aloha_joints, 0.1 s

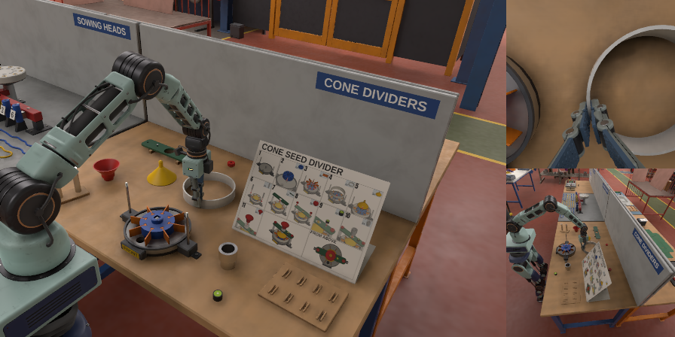R joints 2 56 11 83 -13 42 -91, 600 47 880, 0 0 -100, 97 25 0, 5. Torso joints 449. Base. Camera -275 -724 1714, 72 46 -52, 56 -83 5
[0.040, 0.974, 0.186, 1.457, -0.233, 0.733, -1.585, 0.03, 0.449, 0.000, 0.000, 0.000]

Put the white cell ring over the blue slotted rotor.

[0.042, 0.951, 0.190, 1.469, -0.231, 0.744, -1.586, 0.00, 0.449, 0.000, 0.000, 0.000]
